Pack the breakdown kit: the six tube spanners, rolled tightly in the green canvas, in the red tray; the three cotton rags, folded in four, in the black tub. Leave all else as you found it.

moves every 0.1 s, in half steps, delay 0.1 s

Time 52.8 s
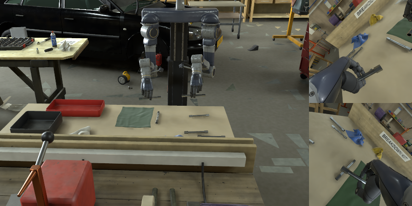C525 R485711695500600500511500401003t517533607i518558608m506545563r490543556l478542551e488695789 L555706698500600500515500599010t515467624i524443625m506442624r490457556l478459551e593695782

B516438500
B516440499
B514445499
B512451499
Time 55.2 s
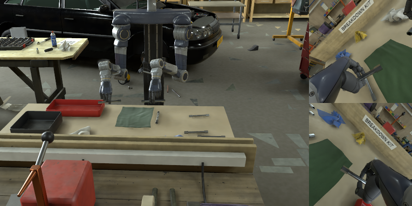C525 R425711683500600500511500401003t517533607i518558608m506545563r490543556l478542551e436695775 L493709685500600500513500599010t516467624i524443625m506442624r490457556l478459551e545695762

R449496488 L441508487t506461479m500514493
R449496488 L441508487500498500500
R449496488 L441510487
R450496489 L443514488499498501500
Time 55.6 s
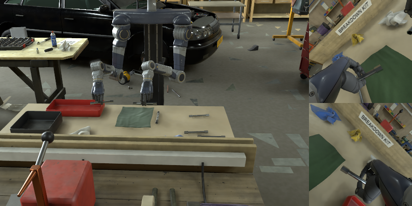C525 R414710679500600500511500401003t517533607i518558608m506545563r490543556l478542551e428693771 L480712682501600500511500599010t515467624i525443625m508441625r490457556l478459551e539693754

R452496491 L446520488499496501500
R457496490 L450528489
R464496492499500501500e467490491 L461538489
R471496493e473490494 L473548491
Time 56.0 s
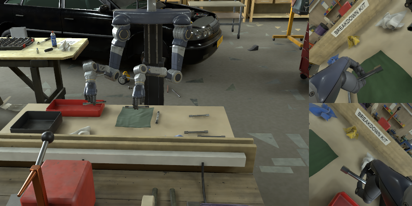C525 R404710677500600500511500401003t517533607i518558608m506545563r490543556l478542551e421691768 L469719679500600500510500600010t515467624i525443625m508441625r490457556l478459551e533691749

R483496495 L486552495499498501500
R493496499 L494550497
R497498500 L499538499
R497498500 L499522499
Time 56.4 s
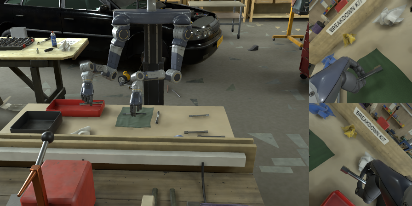C525 R400710676500600500511500401003t517533607i518558608m506545563r490543556l478542551e419690767 L466729678500600500509500600010t515467624i525443625m508441625r490457556l478459551e533691749

L500510500
hold
hold
hold
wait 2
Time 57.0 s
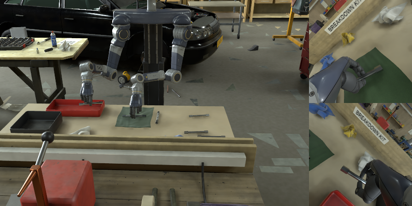C525 R400710676500600500511500401003t517533607i518558608m506545563r490543556l478542551e419690767 L466731677500600500509500600010t515467624i525443625m508441625r490457556l478459551e533691749

R504498501
R506498503
hold
Lt507462480
hold
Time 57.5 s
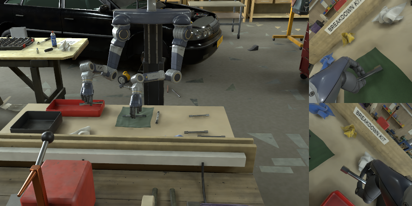C525 R401710676500600500511500401003t517533607i518558608m506545563r490543556l478542551e419690767 L466731677500600500509500600010t515467624i525443625m508441625r490457556l478459551e533691749

Lt507464482i495521490m498513494
Lt506471487i496517492m498510495
L501500501t505476491i497515494m498507497
L501504501t505480493i497513495m499506498
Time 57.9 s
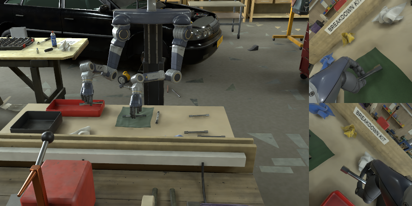C525 R401710676500600500511500401003t517533607i518558608m506545563r490543556l478542551e419690767 L466731677500600500509500600010t516467624i525442625m507441625r490457556l478459551e533691749

L501504501t504482494i496512495m499505498
Rt502507497i501494498 L503502503t504484495i497511496m499504499
L503502503t503485495i499510496m500503499
L501502501t503486496m500502499
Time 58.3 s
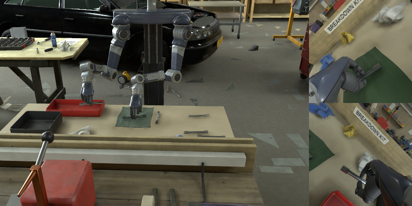C525 R401710676500600500511500401004t518533607i518558608m506545563r490543556l478542551e419690767 L466732677500600500509500600011t517468624i523442626m506441625r490457556l478459551e533691749

L501504501t503487496
Lt502487496
L501502501t502487496i498509497m500502499
L501502501t502488496
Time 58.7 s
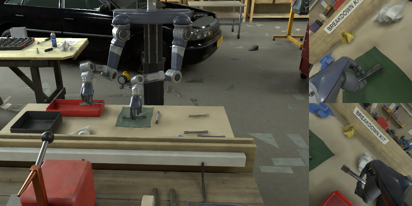C525 R401710676500600500511500401004t518533607i518558608m506545563r490543556l478542551e419690767 L466733677500600500509500600012t516468624i524442625m506441625r490457556l478459551e533691749

hold
hold
Lt502489497i498509497
L501500501
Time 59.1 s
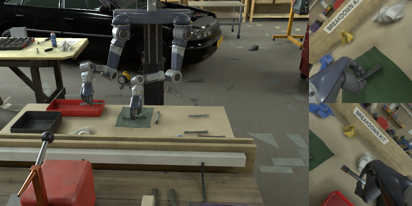C525 R401710676500600500511500401004t518533607i518558608m506545563r490543556l478542551e419690767 L466733677500600500509500600012t516468624i524442626m507440625r490457556l478459551e533691749

hold
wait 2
Lt501494499i500504499m500501500
Lt501500500i501500500m500500501
Rt500507496i501494497 Lt500501500i500499500m500498500
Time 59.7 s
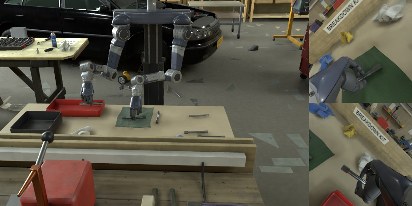C525 R401710676500600500511500401004t518533607i518558608m506545563r490543556l478542551e419690767 L466734677500600500509500600013t516469624i524441626m507440626r490457556l478459551e533691749

Lt500503500i499497500m500497500
Lt500503499i499496499m500496499
L503498503503500500500t500504500m500496500
Lt500501500i500495500m500496500r500502503l501502502
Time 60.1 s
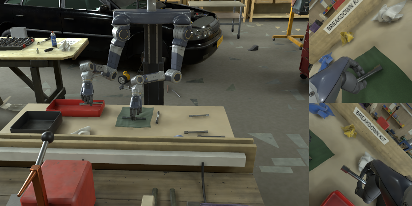C525 R401710676500600500511500401003t518533607i518558608m506545563r490543556l478542551e419690767 L466734677500600500509500600020t516472624i523438625m507437625r490457556l478459551e533691749

Lt499500500r500503503l501502503
L501500501r500502503l501502503
Lr500500502
Ll500500501
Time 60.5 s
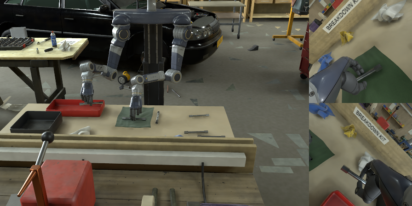C525 R401710676500600500511500401003t518533607i518558608m506545563r490543556l478542551e419690767 L466734677500600501509499600024t515473624i523434625m507433626r490460559l479461554e533691749

Lr500499503l500500502
Lr500500504
L503486503t500505501i501495500m500495500r500500504
L503462503r500501503l500500502
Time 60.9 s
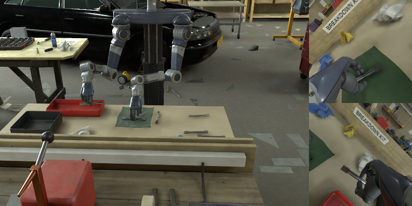C525 R401710676500600500511500401003t518533607i518558608m506545563r490543556l478542551e419690767 L466733677500600501509499600026t515474624i523433626m507432626r490460564l478461556e533691749

L514444494t500504500r500500502
L533436485
L557448474r500500501l501500502
L575472466
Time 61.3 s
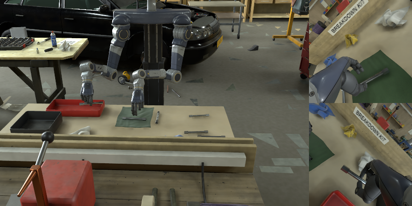C525 R400710676500600500511500401003t518533607i518558608m506545563r490543556l478542551e419690767 L472721674500600501509499600034t515478624i524429626m507428626r490460566l478461558e534691748

L585490461
L588496458
L586496457497498500500
L585496458
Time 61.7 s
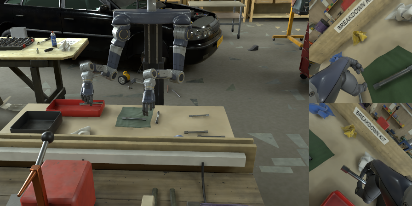C525 R401710676500600500511500401003t518533607i518558608m506545563r490543556l478542551e419690767 L491719664500600500508500600034t515478624i524429626m507428626r490460566l479461559e539692750

L586496460
L586494460
L586496460
L588496458
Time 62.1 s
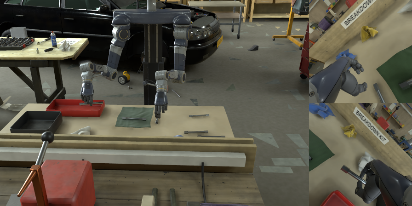C525 R401710676500600500511500401003t518533607i518558608m506545563r490543556l478542551e419690767 L509719655500600500508500600034t515478624i524429626m507428626r490460566l479461559e542692749

L588496458
L586496460
Rt499506497i501493496 L586496460
L585494458
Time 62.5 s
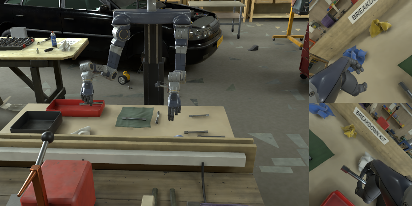C525 R401710676500600500511500401003t518533607i518558608m506545563r490543556l478542551e419690767 L528718646500600500508500600034t515478624i524429626m507428626r490460566l479461559e544691744

L585496458
L586496460
L586496460
L585494461
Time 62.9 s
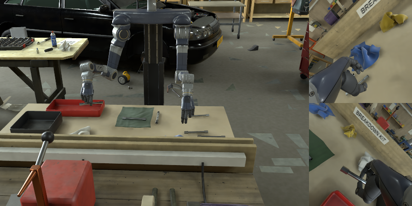C525 R401710676500600500511500401003t517533607i518558608m506545563r490543556l478542551e419690767 L547717636500600500508500600034t515478624i524429626m507428626r490460566l479461559e548688736

L586494460
L585496458
L585500458
L583504460
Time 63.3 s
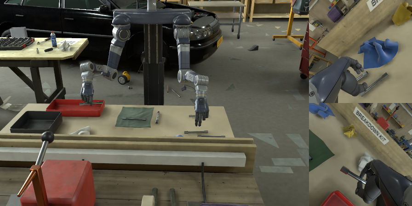C525 R401710676500600500511500401003t517533607i518558608m506545563r490543556l478542551e419690767 L565717626500600500508500600034t515478624i524429626m507428626r490460566l479461559e554682726

L575518463
L557538468497498500500
L539546476
L524538486
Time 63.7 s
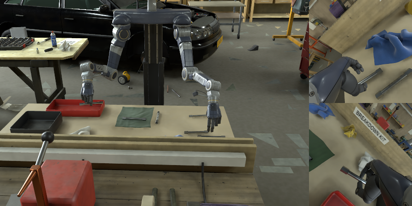C525 R401710676500600500511500401003t517533607i518558608m506545563r490543556l478542551e419690767 L578724619499600500507500600034t515478624i524429626m507428626r490460566l479461559e560675719

L511524494499500499500
hold
hold
hold
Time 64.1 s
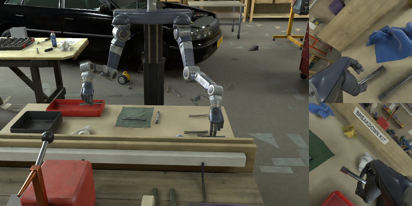C525 R401710676500600500511500401003t517533607i518558608m506545563r490543556l478542551e419690767 L580727618500600499507501600034t515478624i524429626m507428626r490460566l479461559e561674718

hold
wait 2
L497500503
hold
hold
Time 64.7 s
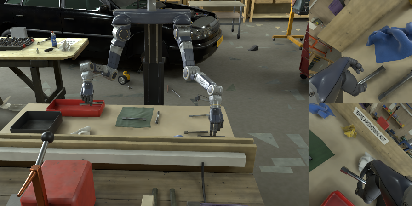C525 R401710676500600500511500401003t517533607i518558608m506545563r490543556l478542551e419690767 L579728618500600499507501600034t515478624i524429626m507428626r490460566l479461559e560674718

hold
L500502503
Rt501506497 L500506503
L499510504
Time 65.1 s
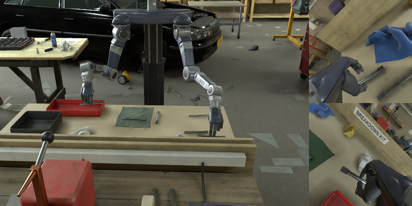C525 R401710676500600500511500401003t517533607i518558608m506545563r490543556l478542551e419690767 L579728618500600499507501600034t515478624i524429626m507428626r490460566l479461559e560674718

L499512504
L497514503
L497514503
L499514504
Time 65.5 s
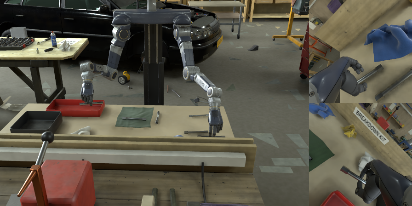C525 R401710676500600500511500401003t517533607i518558608m506545563r490543556l478542551e419690767 L579732618500600499507501600034t515478624i524429626m507428626r490460566l479461559e560674718

L499512504
L499508504501498499500
L499504504
L500502503500500500500
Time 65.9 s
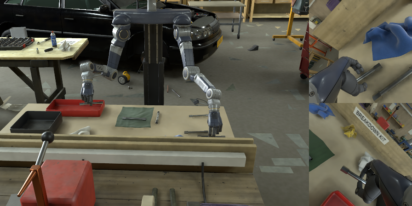C525 R401710676500600500511500401003t517533607i518558608m506545563r490543556l478542551e419690767 L579734619500600500507500600034t515478624i524429626m507428626r490460566l479461559e560675718

hold
hold
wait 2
L500500503
L500504503
